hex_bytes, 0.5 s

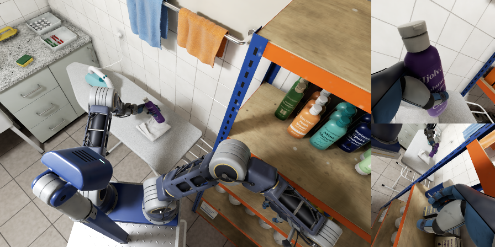R 358 857 176, 0 100 0, -44 0 90, 37, tips 12 14 105, 18 64 105, 3 65 105, -11 64 102. L -106 1082 767, 86 28 -42, -43 -1 -90, 24, tips 16 -21 104, 17 -56 105, 3 -59 105, -11 -57 102. Camera 2106, 5 84 54, 100 -6 0

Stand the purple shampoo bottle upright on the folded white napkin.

8008008008008008008948008008008008008008008008008008008006BE80685C8207F0805E3480A7FE80C800800800800800800800800800
